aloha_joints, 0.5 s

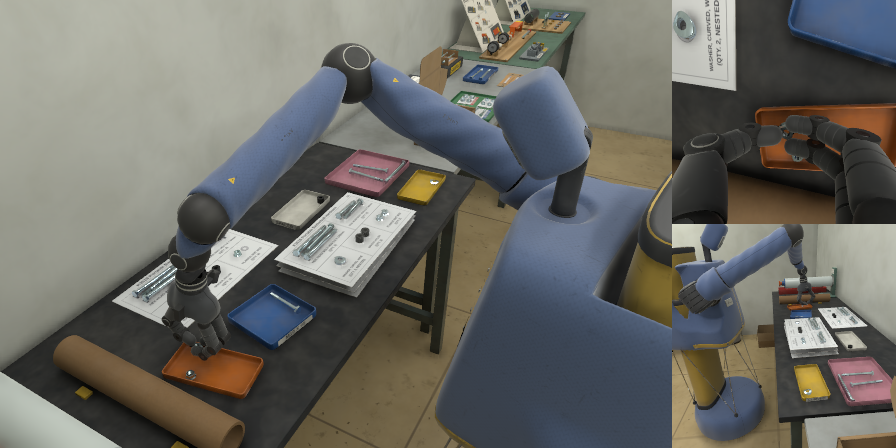R joints 121 -17 -107 89 -64 22 4, 615 389 35, 14 4 -99, -96 -24 -14, 2, tips 0 -14 158, 15 11 160, -15 12 160. Torso joints 458. Base. Camera -156 815 881, 55 -63 -55, -77 -64 -2
[2.117, -0.293, -1.874, 1.556, -1.109, 0.379, 0.076, 0.02, 0.000, -0.014, 0.158, 0.015, 0.011, 0.160, -0.015, 0.012, 0.160, 0.458, 0.000, 0.000, 0.000]

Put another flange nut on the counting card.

[2.134, -0.135, -1.920, 1.626, -1.097, 0.387, -0.023, 0.00, 0.000, -0.010, 0.156, 0.015, 0.008, 0.158, -0.015, 0.008, 0.159, 0.457, 0.000, 0.000, 0.000]
